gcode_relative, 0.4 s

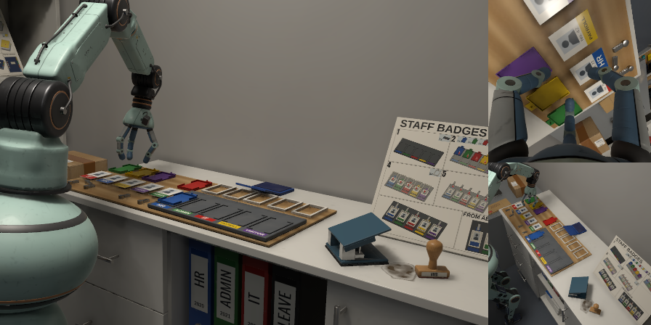R 467 252 83, -26 0 -97, -47 87 12, 66, tips 0 -41 147, 35 20 147, -36 21 147. Base. Camera -708 -1054 477, 78 58 -23, 60 -80 2

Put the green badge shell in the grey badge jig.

G91 G1 X33.7 Y81.3 Z-9.2 A0.4 B-0.9 C1.0 S66.2
